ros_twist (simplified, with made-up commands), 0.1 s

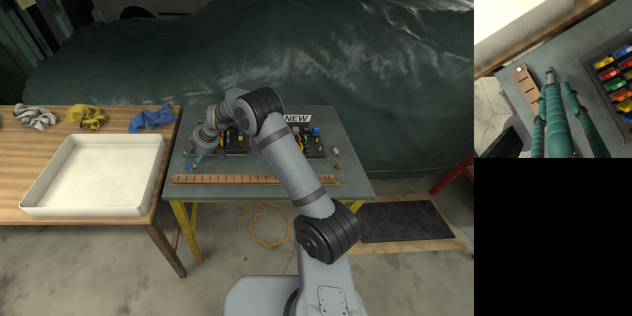R 617 358 45, 13 44 -89, 96 18 23, 44. Base. Head 0 49. Camera 18 169 755, 66 0 -75, 0 -100 0

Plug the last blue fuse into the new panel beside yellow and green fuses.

twist: {linear: {x: -0.002, y: 0.021, z: -0.019}, angular: {x: 0.00, y: 0.00, z: 0.00}}
gripper: {position: 0.044}
cmd_vel: {linear: {x: 0.000, y: 0.000}, angular: {z: 0.00}}
head: {pan: 0.00, tilt: 0.00}
